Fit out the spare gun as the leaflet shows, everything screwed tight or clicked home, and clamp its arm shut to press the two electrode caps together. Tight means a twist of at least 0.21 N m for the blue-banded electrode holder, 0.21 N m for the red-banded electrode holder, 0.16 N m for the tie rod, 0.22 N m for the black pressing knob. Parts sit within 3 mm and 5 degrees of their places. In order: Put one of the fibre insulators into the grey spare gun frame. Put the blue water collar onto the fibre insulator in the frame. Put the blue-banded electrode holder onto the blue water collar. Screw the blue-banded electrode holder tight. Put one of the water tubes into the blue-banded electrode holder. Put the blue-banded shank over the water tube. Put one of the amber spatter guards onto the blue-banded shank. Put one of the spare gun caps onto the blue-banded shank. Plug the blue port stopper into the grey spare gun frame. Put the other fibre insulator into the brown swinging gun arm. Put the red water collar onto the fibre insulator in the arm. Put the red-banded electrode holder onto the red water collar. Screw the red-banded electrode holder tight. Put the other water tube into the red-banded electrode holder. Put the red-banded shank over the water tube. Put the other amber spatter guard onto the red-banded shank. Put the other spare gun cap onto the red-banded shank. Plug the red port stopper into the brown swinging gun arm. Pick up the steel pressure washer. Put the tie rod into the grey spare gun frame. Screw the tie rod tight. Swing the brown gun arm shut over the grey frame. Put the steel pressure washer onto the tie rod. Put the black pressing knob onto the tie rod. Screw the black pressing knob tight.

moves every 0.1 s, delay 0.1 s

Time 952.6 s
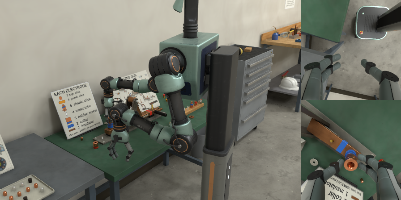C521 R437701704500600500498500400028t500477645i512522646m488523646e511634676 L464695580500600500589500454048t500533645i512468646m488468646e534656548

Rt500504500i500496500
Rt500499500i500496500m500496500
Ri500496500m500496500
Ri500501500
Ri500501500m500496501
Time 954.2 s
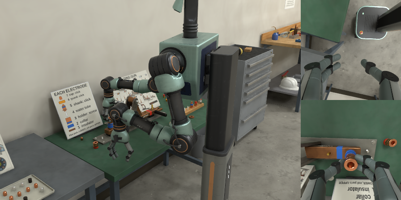C521 R437701704500600500425500434020t500479645i512517646m488515646e511635676 L464695580500600500589500454048t500533645i512468646m488468646e534656548

R501499499500558500500t500519492i500485494m500485494
R501499499500557500500t500517493i500487495m500487495
R501499499500558500500t500519493i500485495m500486495
R501498499500557500500
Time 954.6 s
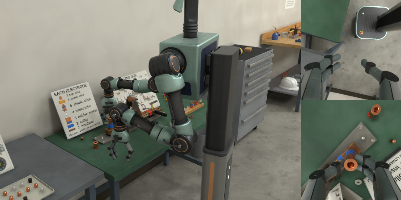C521 R437701704500600500401500511019t500480645i512517646m488515646e511635676 L464695580500600500589500454048t500533645i512468646m488468646e534656548

R501498499500558500500
R501499499500558500500t500518492i500485494
R501499499500558500500
R501499499500558500500
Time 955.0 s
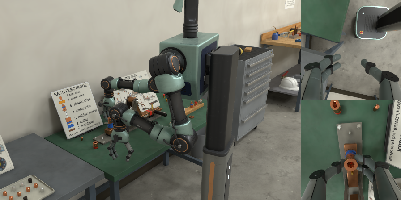C521 R437701704500600500442500581019t500480645i512517646m488515646e512635676 L464695580500600500589500454048t500533645i512468646m488468646e534656548

R500499499500557500500
R500499499500557500500
R500499499500559500500
R500499499500557500500
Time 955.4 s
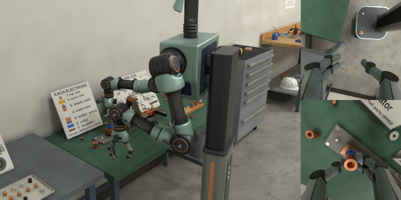C521 R437702704500600500522500597019t500480645i512517646m488515646e511635676 L464695580500600500589500454048t500533645i512468646m488468646e534656548

R500499500500557500500
R500499500500557500500
R501498500500558500500
R501498500500557500500
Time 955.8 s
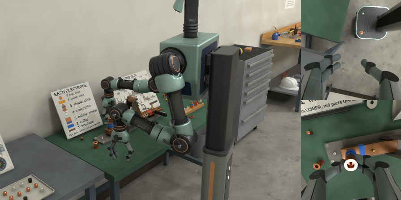C521 R437702704500600500587500550019t500480645i512517646m488515646e511635676 L464695580500600500589500454048t500533645i512468646m488468646e534656548

R501499500500557500500
R501499500500539500500
R501498500500517500500
Rt500514495i500488496m500489496
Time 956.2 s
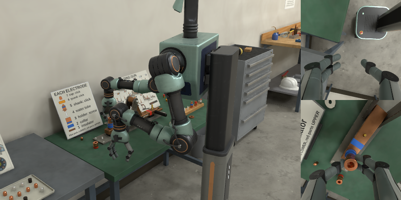C521 R437702704500600499599500486019t500480645i512517646m488515646e511635676 L464695580500600500589500454048t500533645i512468646m488468646e534656548

Rt500512496i500490497m500491497
Rt500510496i500491497m500492497
R501499500t500505499i500496499m500496499
Rt500500499i500500499m500501500
Rt500498500i500502500m500502500
Rt500497500i500503500m500503500
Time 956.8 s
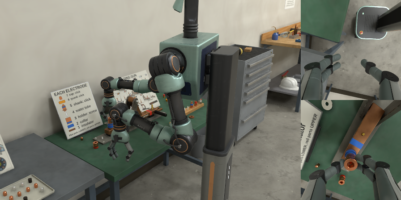C521 R437702704500600499599500485023t500478645i512519646m488517646e511635676 L464695580500600500589500454048t500533645i512468646m488468646e534656548

Rt500496500i500504500m500504500
Rt500495500i500506500m500509500
Rt500497500m500510500
Rm500506500
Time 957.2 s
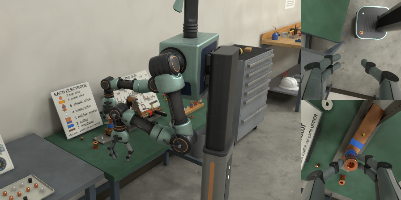C521 R437702704500600499599500485034t500473645i512524646m488524646e511635676 L464695580500600500589500454048t500533645i512468646m488468646e534656548

Rm500502500
R501499499500499500500
R501499499500480500500
R501499500500457500500
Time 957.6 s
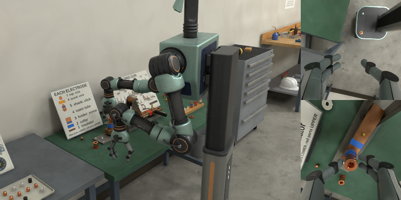C521 R437702704500600499600500495036t500473645i512526646m488526646e511635676 L464695580500600500589500454048t500533645i512468646m488468646e534656548

R501499500500443501500
R501498500500440501500
R501499499500440500500
R501499499500440500500
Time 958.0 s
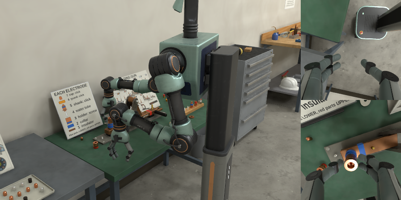C521 R437702704500600500570500572036t500473645i512526646m488526646e511634676 L464695580500600500589500454048t500533645i512468646m488468646e534656548

R501499500500440501500
R501499500500441501500
R502499500500440500500
R501499499500439500500
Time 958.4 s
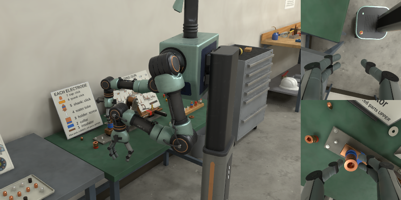C521 R437702704500600500489500599036t500473645i512526646m488526646e511635676 L464695580500600500589500454048t500533645i512468646m488468646e534656548

R501499499500441500500
R501499500500440501500
R501498500500440501500
R501499500500440500500
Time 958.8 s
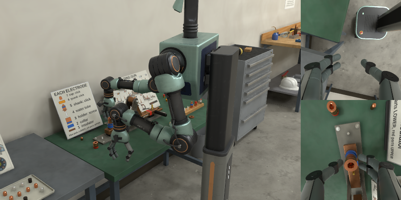C521 R437702704500600500417500556036t500473645i512526646m488526646e512635675 L464695580500600500589500454048t500533645i512468646m488468646e534656548

R501499500500439500500
R501499500500439500500
R502499500500439500500
R501499499500441500500
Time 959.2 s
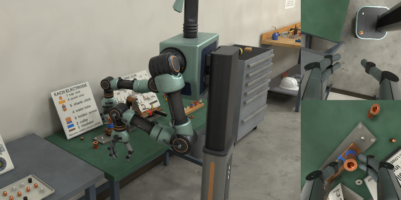C521 R437702704500600500404500473036t500473645i512526646m488526646e511635676 L464695580500600500589500454048t500533645i512468646m488468646e534656548

R501499499500439500500
R501498499500440501500
R501498500500439501500
R501499500500441500500
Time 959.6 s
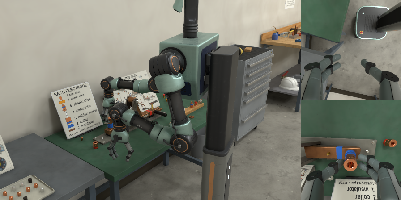C521 R437701704500600500461500408036t500473645i512526646m488526646e512635675 L464695580500600500589500454048t500533645i512468646m488468646e534656548

R501499500500460500500
R501499500500483500500
hold
hold
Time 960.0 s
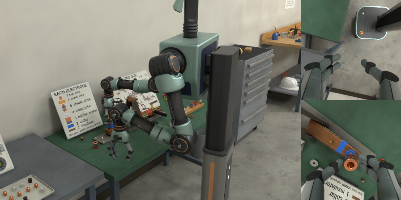C521 R437702704500600500495500400036t500473645i512526646m488526646e511635676 L464695580500600500589500454048t500533645i512468646m488468646e534656548

Rt500501500i500498500m500498500
Rt500504500i500496500m500495500
hold
Rt500504500i500496500m500495500
Rt500504500i500496500m500495500
Ri500496500m500495500
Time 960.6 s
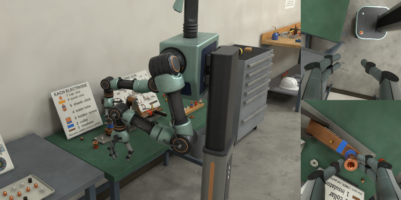C521 R437702704500600500495500400027t500477645i512522646m488521646e511635676 L464695580500600500589500454048t500533645i512468646m488468646e534656548

Rt500501500i500496500m500495500
Rt500498500i500496500m500495500
Rt500503499i500498499m500498499
Rt500517494i500489496m500489496
Rt500528487i500481492m500481491
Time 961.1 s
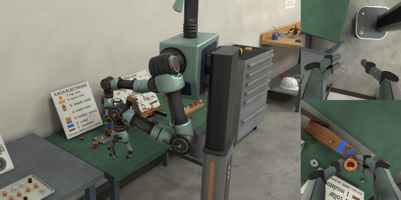C521 R437701704500600500495500400023t500478645i512518646m488517647e511635676 L464695580500600500589500454048t500533645i512468646m488468646e534656548

Rt500531484i500477490m500478490
R501499499500502500500t500530484m500477489
R501499499500519500500t500529485i500477490m500477490
R501499499500541500500
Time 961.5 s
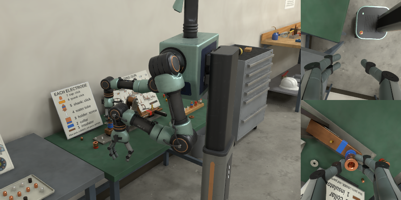C521 R437702704500600500491500400018t500481644i512517646m488516646e511634676 L464695580500600500589500454048t500533645i512468646m488468646e534656548

R501499499500554500500
R501499499501556500500
R501499499501558500500
R501499499500558500500
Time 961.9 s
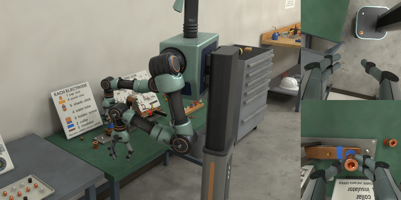C521 R437702704500600500425500434018t500481644i512517646m488515646e512635675 L464695580500600500589500454048t500533645i512468646m488468646e534656548

R501499499500558500500
R500499499500558500500
R500499499500557500500
R500498499500557500500
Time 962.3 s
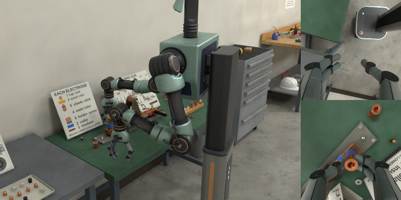C521 R437702704500600500401500512018t500481644i512517646m488515646e512635675 L464695580500600500589500454048t500533645i512468646m488468646e534656548

R500499499500558500500
R500499499500558500500
R500498500500557500500
R500499500500558500500
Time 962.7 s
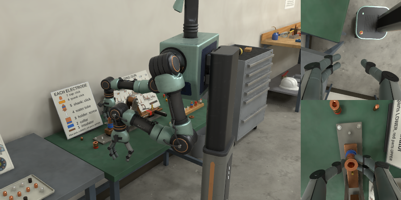C521 R437702704500600500443500582018t500481644i512517646m488515646e512635675 L464695580500600500589500454048t500533645i512468646m488468646e534656548

R500499500500557500500
R500498500500557500500
R500499500500557500500
R501499500500559500500
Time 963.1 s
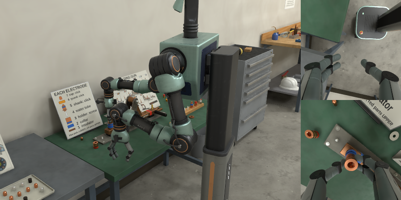C521 R437702703500600500522500598018t500481644i512517646m488515646e511635675 L464695580500600500589500454048t500533645i512468646m488468646e534656548

R501498500500558501500
R501499500500556501500
R501499500500547500500
R501498500500536500500
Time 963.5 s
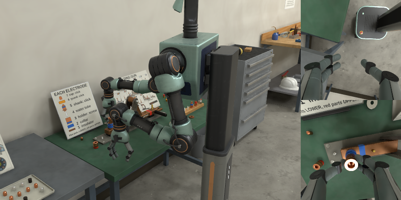C521 R437702704500600500586500550018t500481644i512517646m488516646e511635675 L464695580500600500589500454048t500533645i512468646m488468646e534656548

R501498500500529500500
R502499500500528500500
R502499500500529500500
R502498501500529501500
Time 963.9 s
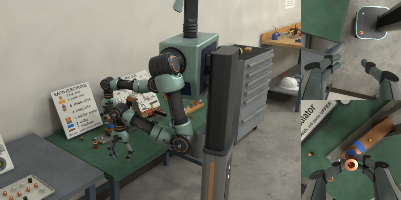C521 R437702703500600500599500510018t500481644i512517646m488515646e511635675 L464695580500600500589500454048t500533645i512468646m488468646e534656548

R501499503500520501500
Ri500475488m500484492
R502499504
hold
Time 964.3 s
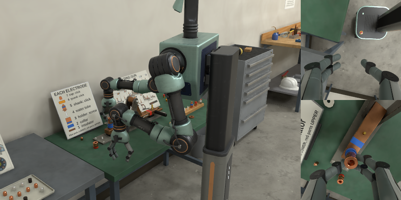C521 R437702702500600499599500489016t500481644i512518646m488511645e511635675 L464695580500600500589500454048t500533645i512468646m488468646e534656548

hold
Rt500525488i500477491m500488495
Rt500511496i500490497m500495498
Rt500499500i500501500m500501500
Rt500498500i500502500m500502500
Rt500497500i500503500m500503500
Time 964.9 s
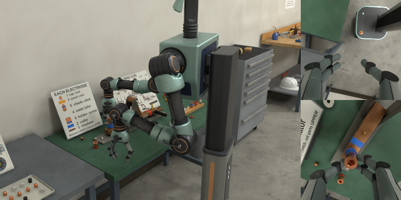C521 R437702703500600500599500488021t500479645i512520646m488513645e511635675 L464695580500600500589500454048t500533645i512468646m488468646e534656548

Rt500497500i500503500m500503500
Rt500491500i500509500m500515501
R502499503t500490500i500508500m500518501
Rt500494500i500506500m500519500
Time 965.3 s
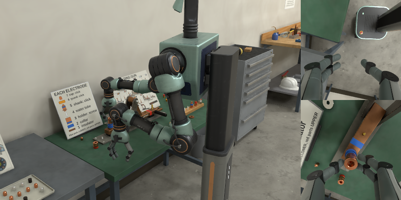C521 R437702704500600500599500487037t500471645i512527646m488524646e512635675 L464695580500600500589500454048t500533645i512468646m488468646e534656548

Rm500508500
R501498499m500501500
R503488499500496500500t500501501m500497501
R506475501500490500500
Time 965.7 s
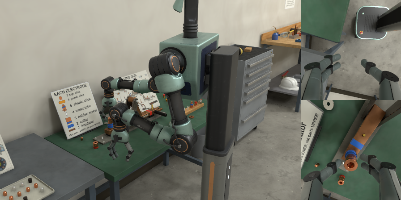C521 R438700704500600500599500490044t500469645i512529646m488531646e512635675 L464695580500600500589500454048t500533645i512468646m488468646e534656548

R517472505500487500500
R532479509500487499500
R544490513500488498500
R552499516500490498500
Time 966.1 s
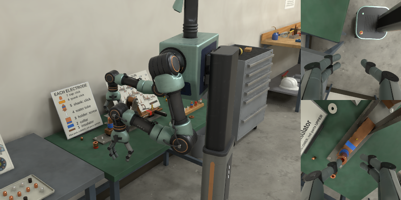C521 R449691707500600500600500508043t500470646i512529646m488530647e521643675 L464695580500600500589500454048t500533645i512468646m488468646e534656548

R555505517500492498500
R554506517500493498500
R555506517500492498500
R555506517500492498500
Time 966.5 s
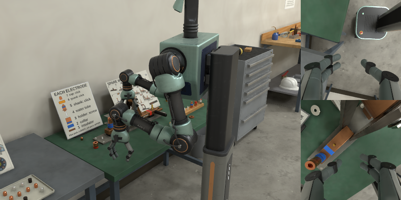C521 R472694714503600501598497520043t500470646i512529646m488530647e540652679 L464695580500600500589500454048t500533645i512468646m488468646e534656548

R554505517500492498500
R553505517500492498500
R554506520500492498500
R552506522500492498500
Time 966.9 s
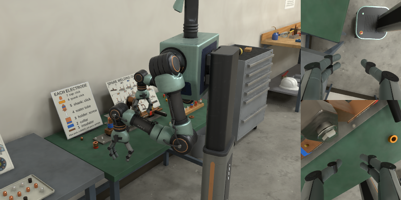C521 R495697722505600501595495531043t500470646i512529646m488530647e563653688 L464695580500600500589500454048t500533645i512468646m488468646e534656548

R549505524501492499500
R548505526501492499500
R547506529500492498500
R547506532500491498500
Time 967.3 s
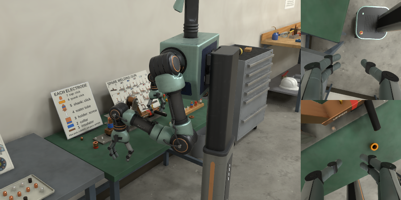C521 R515699734507600503590493542043t500470646i512529646m488530647e585644702 L465695580500600500589500454048t500533645i512468646m488468646e534656548

R544506534501491499500
R542505536501491499500
R540505538501491499500
R538505539501492499500
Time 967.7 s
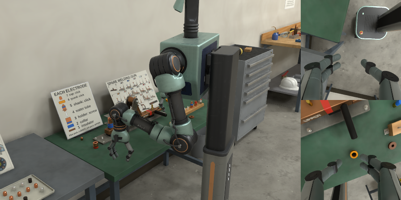C521 R533702749508600505584491554043t500470646i512529646m488530647e600627715 L465695580500600500589500454048t500533645i512468646m488468646e534656548

R537506542501491498500
R535506543501491499500
R534506543501491499500
R534505544502491499500
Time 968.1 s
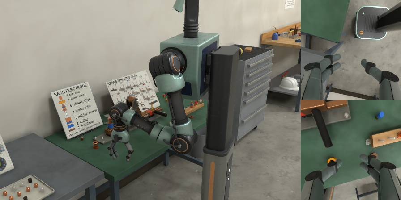C521 R548705767509599507576489564043t500470646i512529646m488530647e603616721 L465695581500600500589500454048t500533645i512468646m488468646e534656548

R534505544502491499500
R534505543502491499500
R526508533502493499500
R518512522502495499500
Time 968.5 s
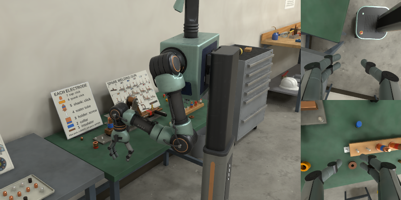C521 R562708785509599510567486573043t500470646i512529646m488530647e600616722 L465695581500600500589500454048t500533645i512468646m488468646e534656548

R509510510
hold
hold
hold
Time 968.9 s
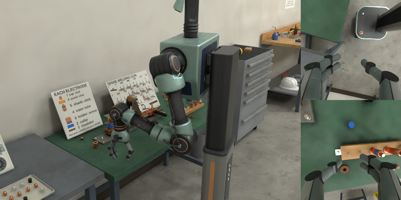C521 R564711788510599511566485574043t500470646i512529646m488530647e598619722 L464695580500600500589500454048t500533645i512468646m488468646e534656548

R501499499500500500500
hold
R500502499t500506500i500494500m500495500
R501509499i500490500
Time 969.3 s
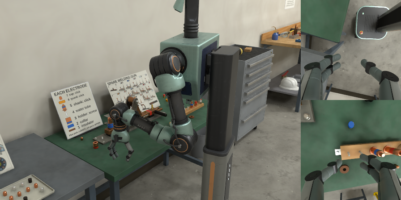C521 R564712788510599511566485574041t500471646i512529646m488529647e598620721 L465695580500600500589500454048t500533645i512468646m488468646e534656548

R501515498t500506500i500495500m500495500
R501516498t500506500i500495500m500495500
R500514498i500497500m500495500
R500510499t500502499i500499500m500499500
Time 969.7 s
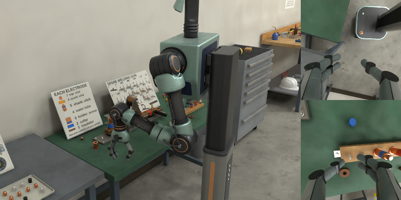C521 R564719788510599511566486574026t500478646i512521646m488523647e594625719 L465695580500600500589500454048t500533645i512468646m488468646e534656548

R501507499t500510496i500492498m500493498
R501503499t500501500i500499500m500498500
hold
Rt500496502
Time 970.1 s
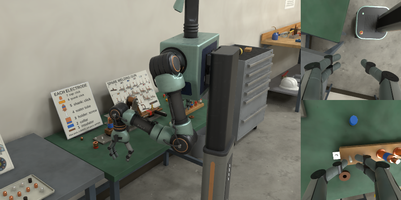C521 R565721788510599511566486574020t500482645i512518646m488519646e592627719 L465695580500600500589500454048t500533645i512468646m488468646e534656548

hold
hold
Rt500499500
R500498498
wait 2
R501498499
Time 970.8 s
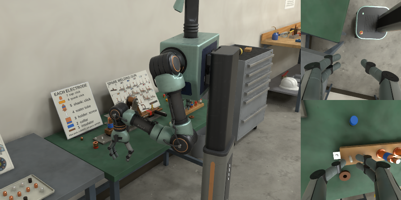C521 R565721788510599511566485574023t500479646i512519646m488520647e592627719 L465695580500600500589500454048t500533645i512468646m488468646e534656548

hold
Rt500503500i500498500m500498500
Rt500505500i500496500m500495500
Rt500505500
Rt500505500i500496500m500495500
Rt500505500i500496500m500495500
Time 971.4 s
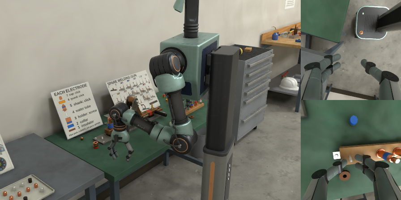C521 R565721788510599511566485574015t500484646i512516646m488516647e592627719 L465695580500600500589500454048t500533645i512468646m488468646e534656548

Rt500505500i500496500m500495500
Rt500505500i500496500m500495500
Rt500505500i500496500m500495500
Rt500505500i500496500m500495500
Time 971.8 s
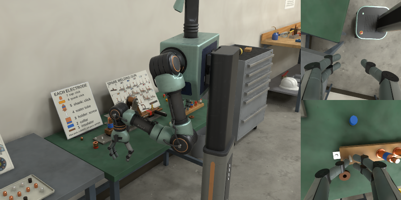C521 R565721788510599511566485574004t500490646i512512646m488510647e592627719 L465695580500600500589500454048t500533645i512468646m488468646e534656548

Rt500504500i500496500m500495500
R500498499t500503500i500495500m500496500
R500492499t500502499i500499499m500499499
R500484499t500503498i500498499m500499499
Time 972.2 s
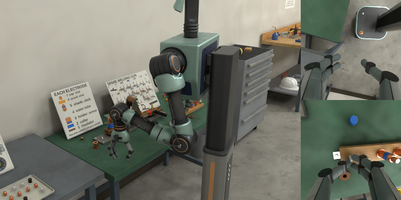C521 R564720788510599511566485574000t500493646i512509647m488505647e593626719 L465695580500600500589500454048t500533645i512468646m488468646e534656548

R499480498500499500500t500505498i500496499m500498499
R498479496500498499500i500496499
R496479494500496499500
R493479492501493499500i500496498
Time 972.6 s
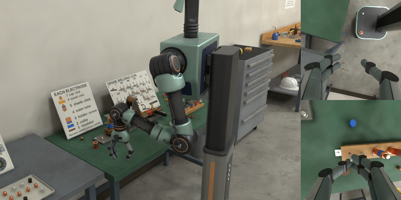C521 R564713787510599511564485575000t500494645i512509647m488505646e599619721 L465695580500600500589500454048t500533645i512468646m488468646e534656548

R485479485502487499500i500495498m500498499
R476478475502480498500
R469479466503473497500
R465481461504468496500m500498499
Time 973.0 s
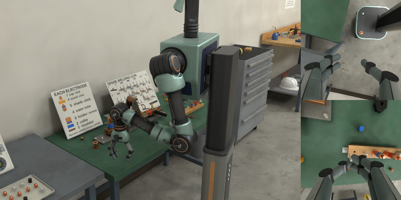C521 R556704780510598517545481587000t500494645i512509647m488505646e604609724 L465695581500600500589500454048t500533645i512468646m488468646e534656548

R464484460504468497500t500504498
R463485461504469497500
R462486461503471496500
R462487462502473495500
